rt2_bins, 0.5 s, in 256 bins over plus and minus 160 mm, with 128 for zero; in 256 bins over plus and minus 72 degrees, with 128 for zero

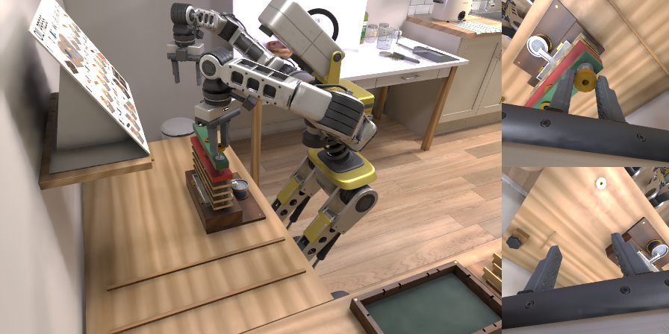R 421 -219 1098, 0 0 -100, -83 56 0, 67. L 442 184 1072, 0 0 -100, 87 49 0, 29. Base. Camera 673 941 1539, -32 -76 -56, -93 38 2

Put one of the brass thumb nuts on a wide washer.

0 128 128 128 128 128 128 101 128 129 121 128 128 128 212 128 128 128
